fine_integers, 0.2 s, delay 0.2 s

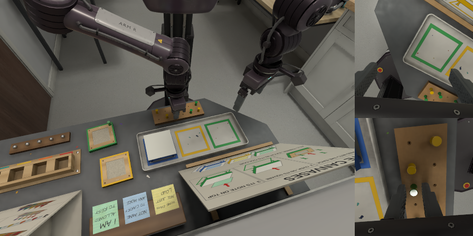R 353 -15 835, 0 0 -100, -97 -25 0, 23. L 391 227 971, 0 0 -100, 64 -77 0, 110. Base. Camera 772 -25 1415, -56 3 -83, 2 100 2
35323,-1450,83466,24769,-19240,-17,2326,39066,22651,97067,29564,10621,1,11000,0,0,0

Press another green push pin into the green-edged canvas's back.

35326,-1406,82704,24806,-19264,12,2326,39063,22642,97070,29566,10622,-10,11000,-2,-2,1
